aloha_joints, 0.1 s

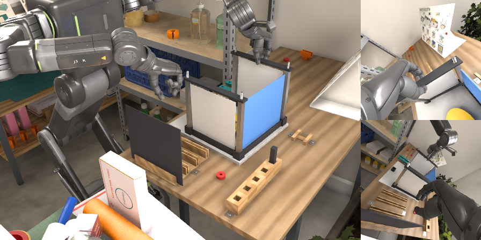R joints 104 42 -99 97 122 -51 -35, 470 -75 1088, 3 9 -100, 16 98 9, 23, tips 15 28 125, 24 66 126, 7 66 126, -10 40 66, -22 39 59. L joints 106 42 -111 86 71 -103 126, 527 357 1043, 1 2 -100, -6 -100 -2, 18, tips 15 -31 124, 23 -64 125, 6 -64 125, -10 -43 56, -22 -42 51. Torso joints 341. Base. Camera 1130 -757 1629, -56 62 -56, 76 65 -5
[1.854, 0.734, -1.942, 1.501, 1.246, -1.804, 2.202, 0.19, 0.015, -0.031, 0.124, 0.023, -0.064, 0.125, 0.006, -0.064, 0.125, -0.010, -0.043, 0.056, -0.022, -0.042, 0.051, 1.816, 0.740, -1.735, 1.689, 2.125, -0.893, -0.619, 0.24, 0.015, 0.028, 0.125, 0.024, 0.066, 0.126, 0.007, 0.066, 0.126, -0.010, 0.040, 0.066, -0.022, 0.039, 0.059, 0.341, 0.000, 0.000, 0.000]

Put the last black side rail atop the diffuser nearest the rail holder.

[1.851, 0.731, -1.950, 1.505, 1.242, -1.799, 2.214, 0.03, 0.018, -0.057, 0.114, 0.021, -0.049, 0.120, 0.005, -0.050, 0.119, -0.011, -0.042, 0.056, -0.021, -0.042, 0.051, 1.820, 0.739, -1.734, 1.688, 2.127, -0.897, -0.618, 0.24, 0.015, 0.027, 0.125, 0.024, 0.065, 0.126, 0.006, 0.065, 0.126, -0.010, 0.041, 0.065, -0.021, 0.039, 0.059, 0.339, 0.000, 0.000, 0.000]
